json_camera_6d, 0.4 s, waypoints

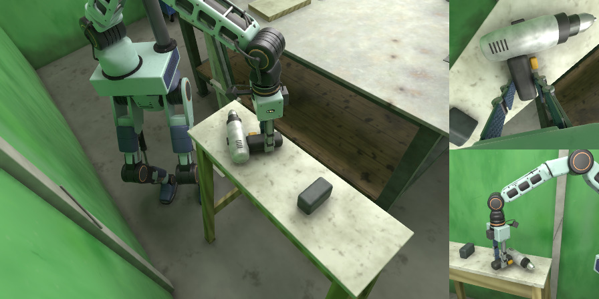R 118 -32 799, 13 61 78, -13 -77 62, 41. Camera 1541, -14 -61 -78
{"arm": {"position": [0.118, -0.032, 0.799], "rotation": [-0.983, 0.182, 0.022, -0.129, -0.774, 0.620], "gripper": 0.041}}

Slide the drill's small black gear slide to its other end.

{"arm": {"position": [0.128, -0.049, 0.809], "rotation": [-0.866, 0.455, -0.207, -0.482, -0.651, 0.586], "gripper": 0.030}}
